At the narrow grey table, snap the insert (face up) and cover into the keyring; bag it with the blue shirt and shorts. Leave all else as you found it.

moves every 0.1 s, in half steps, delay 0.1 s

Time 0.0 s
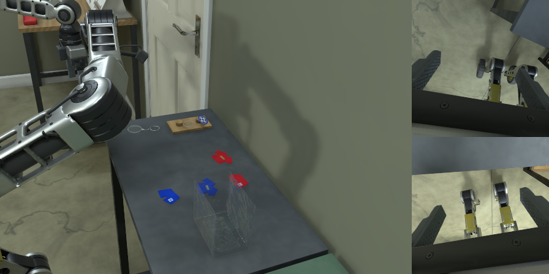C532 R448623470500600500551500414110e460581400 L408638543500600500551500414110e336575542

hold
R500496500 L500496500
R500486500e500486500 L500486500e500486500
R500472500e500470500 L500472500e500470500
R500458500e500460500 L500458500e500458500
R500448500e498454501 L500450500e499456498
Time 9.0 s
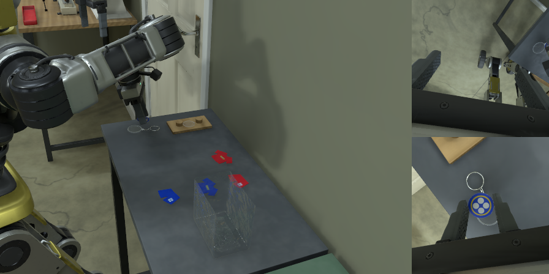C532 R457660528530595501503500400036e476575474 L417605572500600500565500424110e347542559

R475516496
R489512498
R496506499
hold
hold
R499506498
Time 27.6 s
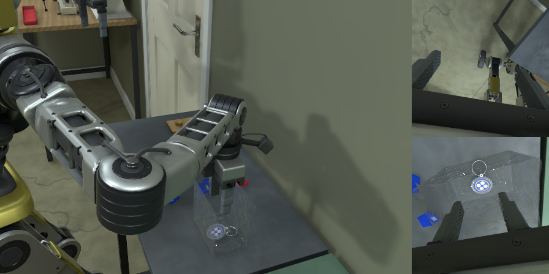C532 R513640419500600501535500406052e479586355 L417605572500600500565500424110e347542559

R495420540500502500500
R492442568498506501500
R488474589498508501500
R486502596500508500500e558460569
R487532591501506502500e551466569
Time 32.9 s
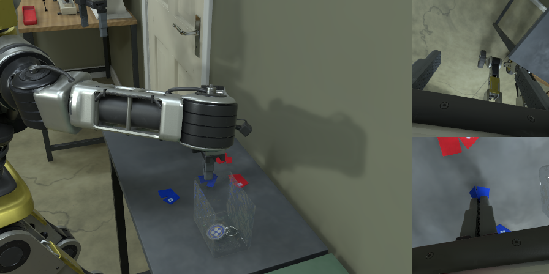C532 R508659459500600500525500403002e504579390 L417605572500600500565500424110e347542559

R504442480e487476469
R505424471500498500500
R505414466500496500500
R505412460498496501500
R510416448498496501500
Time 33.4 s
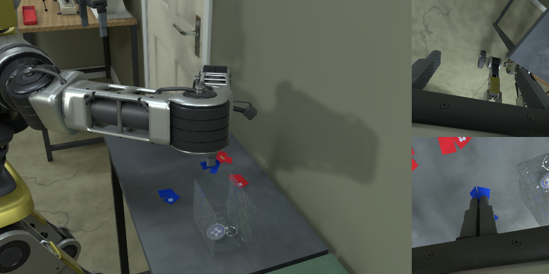C532 R509643453500600501526501404002e500575382 L417605572500600500565500424110e347542559

R511428435498494501500
R514456419498494501500
R517482407498494501500
R516494406500494500500
R515498414500494500500
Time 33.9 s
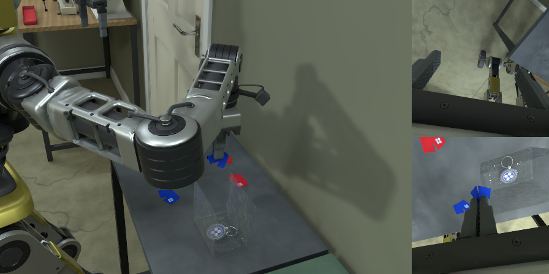C532 R512627434500600501531501405002e490579366 L417605572500600500565500424110e347542559

R510500437498494501500
R508502461
R504502482
hold
R500500500
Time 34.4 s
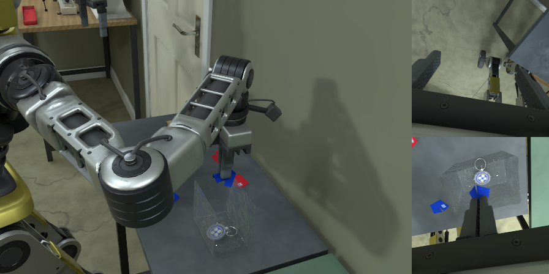C532 R515627420500600500535500406002e481585357 L417605572500600500565500424110e347542559

hold
R500502500
R500514500
R500532500
R500554500
R500572500
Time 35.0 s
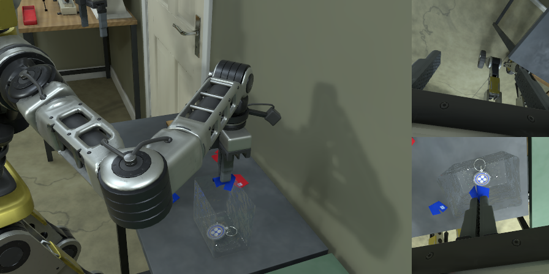C532 R515632420500600500535500406002e481586356 L417605572500600500565500424110e347542559

R501582502
R500584500
R500572500
R500556500
R500540500
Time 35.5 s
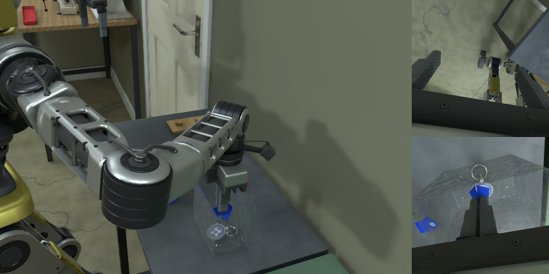C532 R515653420500600500535500406002e481586357 L417605572500600500565500424110e347542559

R500528500
R500516500
hold
hold
R500498500
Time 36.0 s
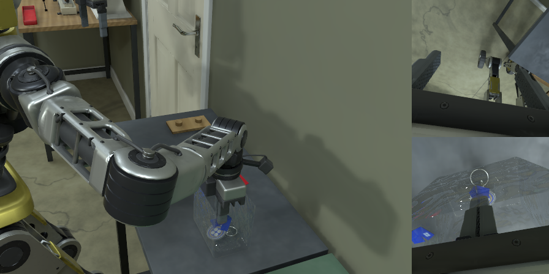C532 R515658420500600500535500406002e482586358 L417605572500600500565500424110e347542559

hold
hold
R500500500500498500540
R500500500500498500540
R500500500500500500525
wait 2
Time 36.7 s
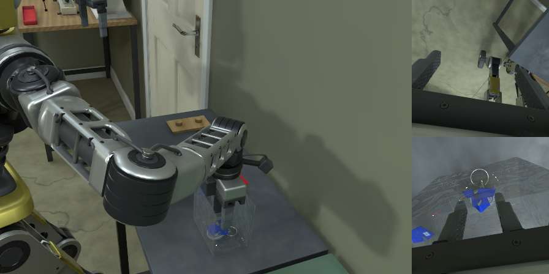C532 R515658420500600500535500406042e482586358 L417605572500600500565500424110e347542559

hold
hold
hold
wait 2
R500482500
R500462500
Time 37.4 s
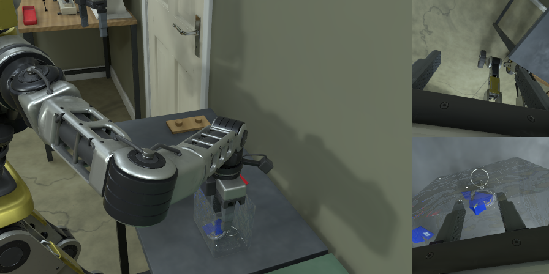C532 R515657420500600500535500406048e482586357 L417605572500600500565500424110e347542559

R500436500
R498414501
R496402506
R489402512500498500488
R470422529500488500500
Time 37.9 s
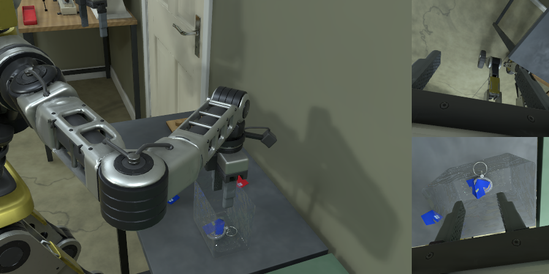C532 R514637420500600501535500406048e481585356 L417605572500600500565500424110e347542559

R451450549500476500500
R437478564498468501500
R430502573498464501500
R431528570501468502500
R437550562501472502500e538484548
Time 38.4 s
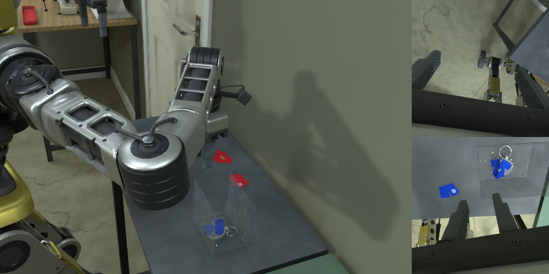C532 R501628433501600500555499416036e488581363 L417605572500600500565500424110e347542559

R445570555500476500500e539486552
R453582548502478499500
R461586539503482501500
R467578533503484501500
R478560522500490500500
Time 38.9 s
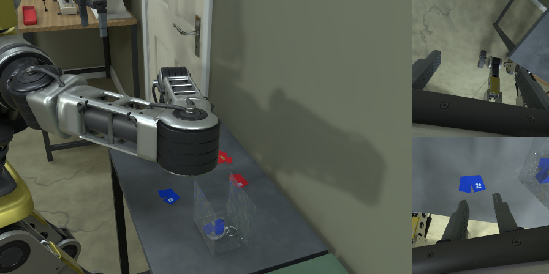C532 R486648448500600500573500432036e499581380 L417605572500600500565500424110e347542559

R489540512500496500500
R498520505
R500506500
hold
hold
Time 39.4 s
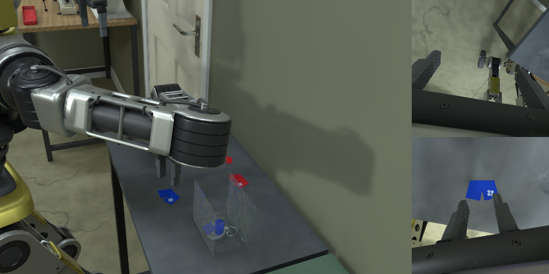C532 R484656451500600500575500434036e501582383 L417605572500600500565500424110e347542559

R499516498
R501534497
R501546497
R502546499e506508511
R499536498
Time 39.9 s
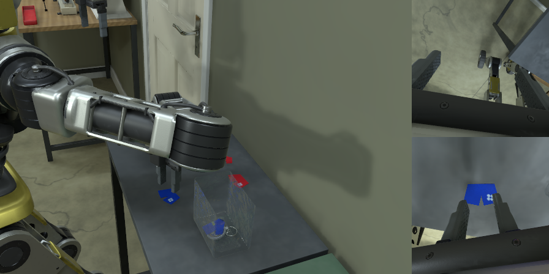C532 R484663450500600500575500434036e502585385 L417605572500600500565500424110e347542559

R500524500
R500512500
hold
hold
R500502500500500500490
